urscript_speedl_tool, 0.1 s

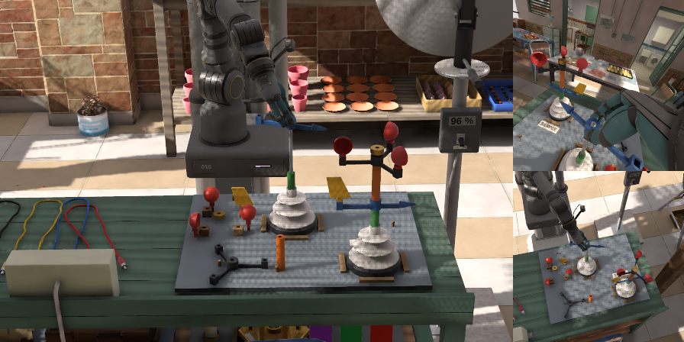R 49 747 1750, 48 87 -6, -12 0 -99, 17, tips 12 21 105, 18 50 106, 4 51 105. Base. Camera 1891, -1 45 89, 100 3 0

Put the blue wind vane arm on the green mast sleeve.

speedl(in_tool([-0.112, 0.002, 0.200, 0.00, 0.00, 0.00]), a=5)
rq_move(248)
set_thumb([0.000, 0.000, 0.000])
set_index([0.000, 0.000, 0.000])
set_middle([0.000, 0.000, 0.000])
set_base([0.000, 0.000, 0.00])
